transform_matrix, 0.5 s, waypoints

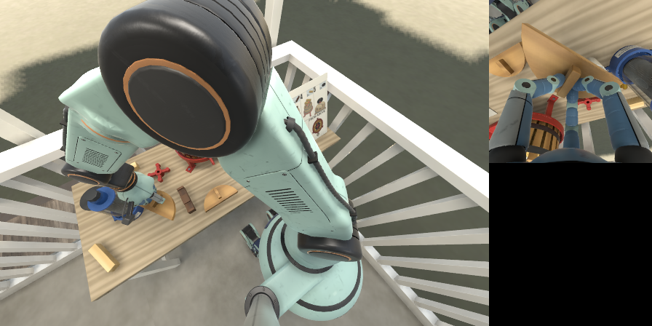R 321 351 167, -2 0 -100, 81 59 -1, 7, tips 0 -17 146, 6 7 142, -6 7 142. Base. Camera 28 175 714, 39 -25 -89, -54 -84 0
matrix: -0.585 0.811 -0.016 0.321 0.811 0.585 0.004 0.351 0.013 -0.011 -1.000 0.167; gripper: 0.007; thumb: 0.000 -0.017 0.146; index: 0.006 0.007 0.142; middle: -0.006 0.007 0.142
base: 0.000 0.000 0.000

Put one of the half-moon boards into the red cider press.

matrix: 0.216 0.976 -0.003 0.370 0.976 -0.216 0.013 0.260 0.012 -0.006 -1.000 0.227; gripper: 0.009; thumb: 0.000 0.011 0.128; index: 0.001 -0.014 0.132; middle: -0.001 -0.014 0.133
